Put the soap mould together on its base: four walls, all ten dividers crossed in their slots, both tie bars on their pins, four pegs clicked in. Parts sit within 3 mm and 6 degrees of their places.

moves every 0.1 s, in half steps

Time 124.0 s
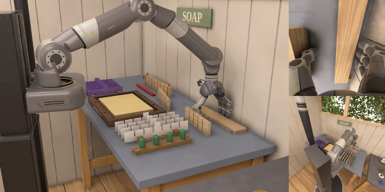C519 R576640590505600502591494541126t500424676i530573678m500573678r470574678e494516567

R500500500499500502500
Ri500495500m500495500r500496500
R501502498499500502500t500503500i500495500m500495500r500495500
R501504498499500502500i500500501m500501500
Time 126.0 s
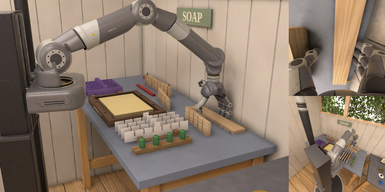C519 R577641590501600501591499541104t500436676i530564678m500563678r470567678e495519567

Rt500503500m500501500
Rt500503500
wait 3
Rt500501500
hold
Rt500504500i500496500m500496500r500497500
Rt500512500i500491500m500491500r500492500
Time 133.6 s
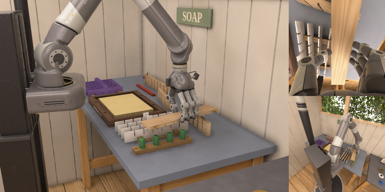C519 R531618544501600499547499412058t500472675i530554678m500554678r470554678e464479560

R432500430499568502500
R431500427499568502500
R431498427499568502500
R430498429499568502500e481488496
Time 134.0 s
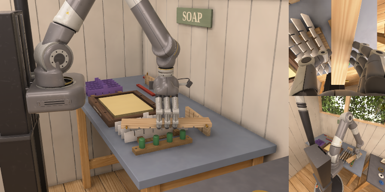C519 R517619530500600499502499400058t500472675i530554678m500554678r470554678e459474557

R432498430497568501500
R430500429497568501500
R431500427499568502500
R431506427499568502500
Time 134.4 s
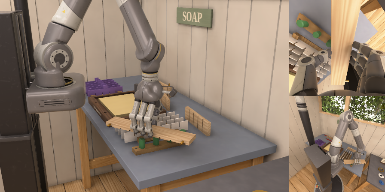C519 R500619512499600499444499417058t500472675i530554678m500554678r470554678e456472555

R432520430499566502500
R436534435499562502500
R445544440497556501500
R457546451497544501500
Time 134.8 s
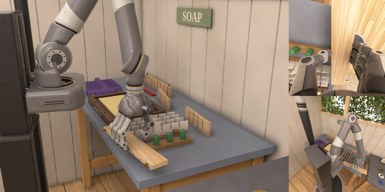C519 R487627498499600500413499451058t500472675i530554678m500554678r470554678e463475549

R469534470499528502500
R482518483500516500500
hold
hold
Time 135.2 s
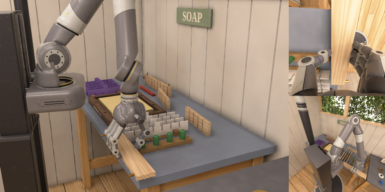C519 R484631495499600500408499461058t500472675i530554678m500554678r470554678e469478544

hold
hold
R498502499497500501500
R498508499
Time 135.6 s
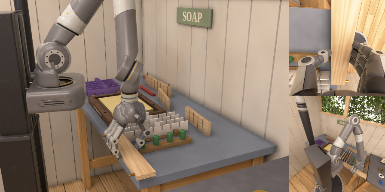C519 R484631495499600499408498460058t500472675i530554678m500554678r470554678e469478545

R500514500
R500520500
R500524500
R500526500
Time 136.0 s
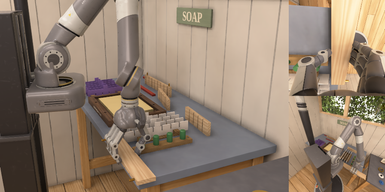C519 R484637495498600499408498460058t500472675i530554678m500554678r470554678e473481543

R499526502t500519494m500487499
R499522502
R500514500
R500506500
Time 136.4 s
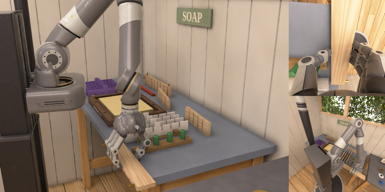C519 R483641495498600499408498460058t500472676i530554678m500554678r470554678e477484540

hold
hold
R500502500t500510497i500494500m500494500r500495500
Rt500499500i500499500m500499500r500499500
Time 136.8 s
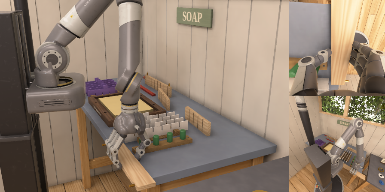C519 R483641495499600499408498460058t500472676i530554678m500554678r470554678e477484540

Rt500498500i500501500m500501500r500501500
Rt500497500i500503500m500503500r500503500
Rt500496500i500504500m500504500r500504500
Rt500487500i500508500m500508500r500508500
Rt500469500i500515500m500515500r500515500
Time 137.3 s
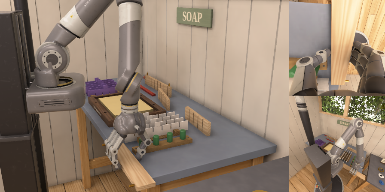C519 R483641495499600499408498460072t500465675i530561678m500561678r470561678e477484540

Rt500460499i500516500m500516500r500516500
Rt500458497i500509500m500509500r500509500
Rt500467495i500501500m500501500r500501500
R500496500t500495500i500496500m500496500r500496500
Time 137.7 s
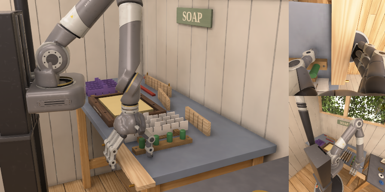C519 R483641495498600499408498460124t500425674i530572678m500572678r470573678e477484540

R500486500t500508502i500494500m500494500r500494500
R500468500t500513503i500493500m500493500r500493500
R500448500i500493500m500493500r500493500
R499436502
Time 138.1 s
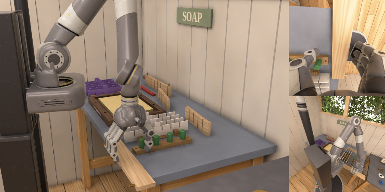C519 R484632495499600499408498460107t500433676i530564678m500564678r470564678e471480544

R499434502
R500446500
R500464500
R500480500
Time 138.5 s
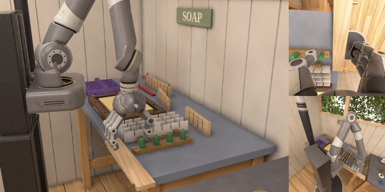C519 R484622495499600499408498460105t500434676i530563678m500563678r470563678e461473549

hold
hold
hold
B500500498
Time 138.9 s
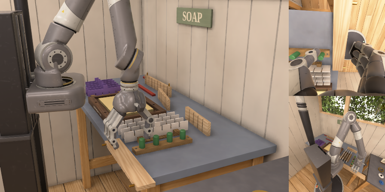C519 R484622495498600499408498460105t500435676i530563678m500563678r470563678e460473549

B500500492
B500500483
B500500475
R499500497 B500500467
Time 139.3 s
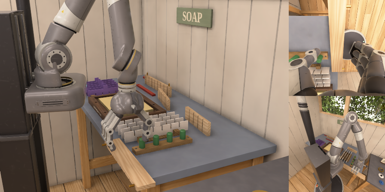C519 R481622490498600499406498466105t500435676i530563678m500563678r470563678e461473546

B500500459
B500500451
B500500444
B500500439
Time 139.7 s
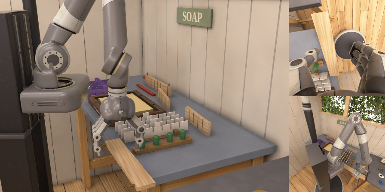C519 R474622477498600499402498481105t500435676i530563678m500563678r470563678e462473537

B501500434
B501500429
B501500425
R498500499 B501500423
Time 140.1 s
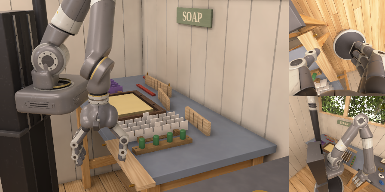C519 R460622461498600500400498503105t500435676i530563678m500563678r470563678e462473522

B501500420
B500500420
B500500421
B501500421
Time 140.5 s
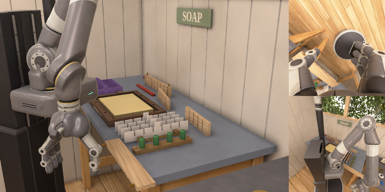C519 R441622448498600500404498528105t500435676i530563678m500563678r470563678e458473507

B501500423
B501500426
B501501429
B501501434
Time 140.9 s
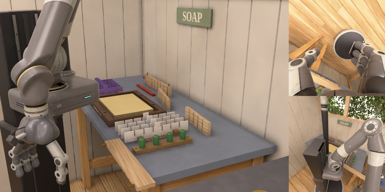C519 R424622441498600501412498547105t500435676i530563678m500563678r470563678e451473493

B501501440
B501501446
B501501453
B501501460
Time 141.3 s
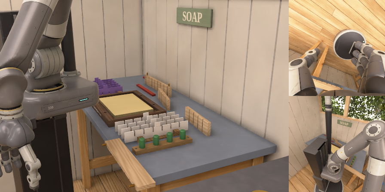C519 R407622438498600501422498562105t500435676i530563678m500563678r470563678e444473484

R502500501 B500501467
B500501475
B501501485
hold
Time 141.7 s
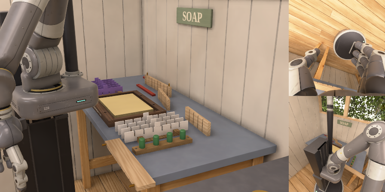C519 R401622437498600501426498567105t500435676i530563678m500563678r470563678e441473481

R503500499 B496501498
B487501500
B476501505
B465500510
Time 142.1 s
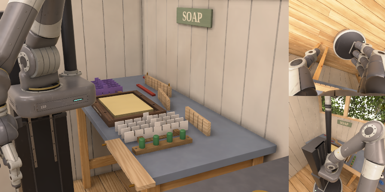C519 R396622442498600501427498569105t500435676i530563678m500563678r470563678e437473485

R499498502 B456500512
B448499511
B442499511
B438498509
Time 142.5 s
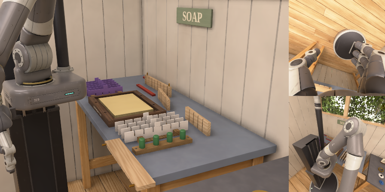C519 R384621460498600501427498568105t500435676i530563678m500563678r470563678e425473504

B436498508
B435498505
B436498504
B440498503
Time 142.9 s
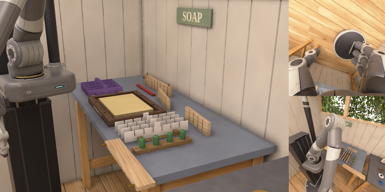C519 R367621487498600501426498567105t500435676i530563678m500563678r470563678e409473528

B446498502
B453498501
B461498499
B470498497
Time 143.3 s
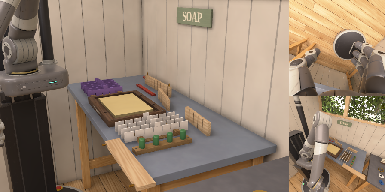C519 R357621503498600501425498567105t500435676i530563678m500563678r470563678e397473546

B481498496
B492498497
B499498503
B501498515
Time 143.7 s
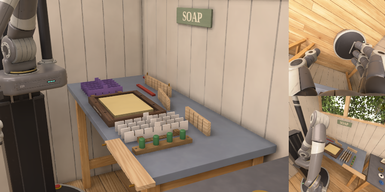C519 R355621506498600501425498566105t500435676i530563678m500563678r470563678e394473550

B500498528
B500498540
R502500501 B500498549
B500498558
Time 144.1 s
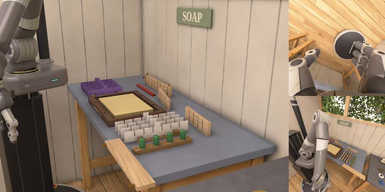C519 R365621507498600501418498558105t500435676i530563678m500563678r470563678e399473555

B500498565
B501498570
B501498574
B500498576
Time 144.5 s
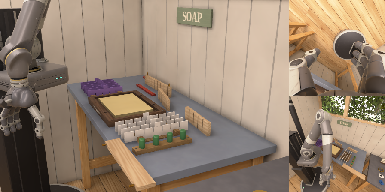C519 R387622513498600500407498536105t500435676i530563678m500563678r470563678e408473567

B500498576
B501498573
B501498569
B501498565
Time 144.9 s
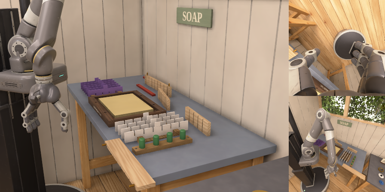C519 R405622524498600500401498515105t500435676i530563678m500563678r470563678e413473581

B501498557
B501498548
B501498538
B501498527
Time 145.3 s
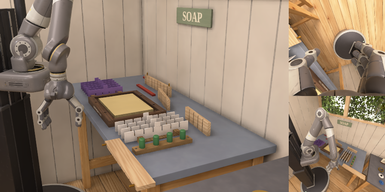C519 R415622532498600499400498501105t500435676i530563678m500563678r470563678e415473591

B501498515
R498500499
hold
hold
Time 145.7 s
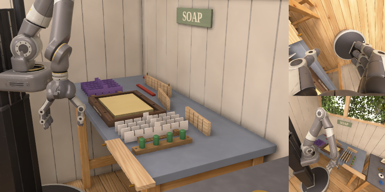C519 R415622533498600499400498499105t500435676i530563678m500563678r470563678e415473592

hold
R504500498500492500500t500503500i500493500m500493500r500494500 B500500500
R507500492500480500500t500509500i500488500m500488500r500488500
R511500486500462500500t500509500i500488500m500488500r500488500
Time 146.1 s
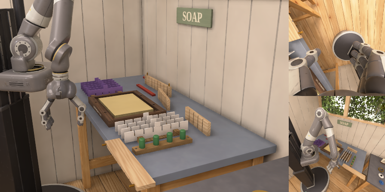C519 R416622533498600499400498492097t500437676i530557678m500557678r470557678e415473592

R518500481500446500500t500509500i500488500m500488500r500488500
R528500472500430500500t500507500i500488500m500488500r500488500
R533498468501416498500t500507500i500488500m500488500r500488500
R536498463500410496500t500508500i500488500m500488500r500488500
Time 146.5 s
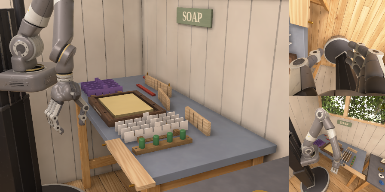C519 R422622527499600499418498443073t500446676i530542678m500542678r470543678e413472585

R535500460501410491500t500511500i500488500m500488500r500488500
R533500464502418485500t500512500i500495500m500495500r500495500
R528498468502426480500t500512500i500495500m500495500r500495500
R524498470500432477500t500512500r500497500
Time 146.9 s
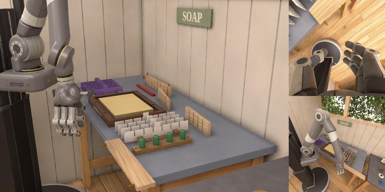C519 R430622519508600502470504405052t500458676i530533678m500533678r470533678e407472572

R522500474499440474500t500504499i500496499m500496499r500496499
R520500474500444472500t500503500i500499500m500499500r500499500
R520500474498446471500t500504499i500498500m500498500r500498500
R519500476495450469500t500511497i500495499m500495499r500495499
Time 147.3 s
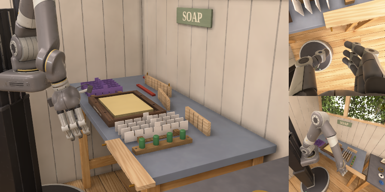C519 R436622513528596509521503402041t500465676i530530678m500530678r470530678e399473559

R519500476494452466500t500503500i500499500m500499500r500499500
R518502478495452465500i500502500m500502500r500501500
R520504474492452463500
R520508474486452461500
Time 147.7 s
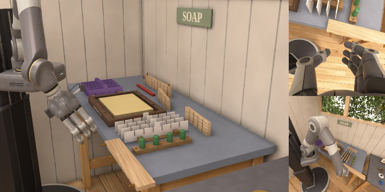C519 R440622507547587518555487418039t500468676i530530678m500530678r470529678e390477545

R520510474485454459500
R520512474483454458500
R521516473478454455500r500501500e454556424
R523520472476454451500
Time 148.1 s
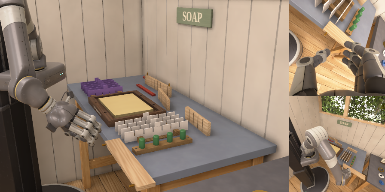C519 R446625502565572526571455446040t500467676i530531678m500531678r470530678e381487529

R525524473470456448500
R525530469464456444500
R527532470463460441500
R527532470466468443500e445618433
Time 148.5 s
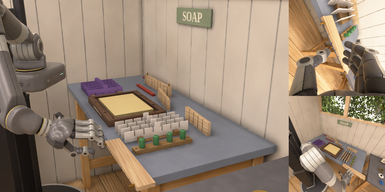C519 R451629496579552533559422482040t500467676i530531678m500531678r470531678e367508511

R527532470470476445500e456622444
R527534474477482449500
R523532476487490455500
R519530479495496462500
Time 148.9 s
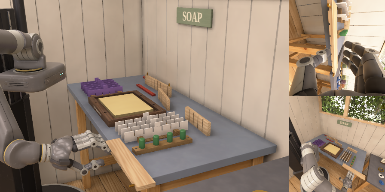C519 R458636489589523539523403505040t500467676i530531678m500531678r470531678e358535501

R517530482500498465500e461626487
R515532486508500467500
R512530488511502469500e469636505
R509526493511502474500e471620513
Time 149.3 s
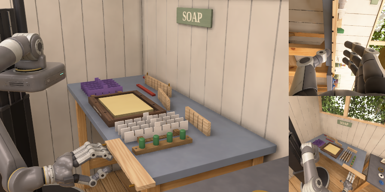C519 R461643486591499540498400500040t500467676i530531678m500531678r470531678e352564499

R502520497509502480500e481590517
R500514500507502488500e490554513
R500508500504502493500e496530507
R500504500e498512503
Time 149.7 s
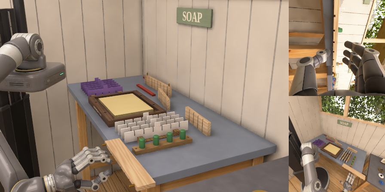C519 R461645485591489539490401496040t500467676i530531678m500531678r470531678e350578502

hold
hold
R507498504
R515498506e496508502
R525500512e494518506
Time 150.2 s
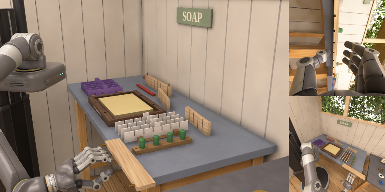C519 R463645486591489539490401496040t500467676i530531678m500531678r470531678e350579502

R533500515e496522507
R538500518e499524506
R538498515e499524506
R526498511e499518506
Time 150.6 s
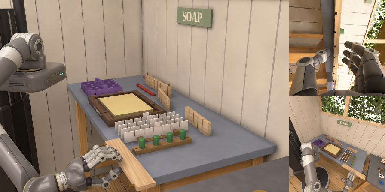C519 R470645489591489539490401495040t500467676i530531678m500531678r470531678e349584504

R515500506e497512505
Re499508502
hold
hold
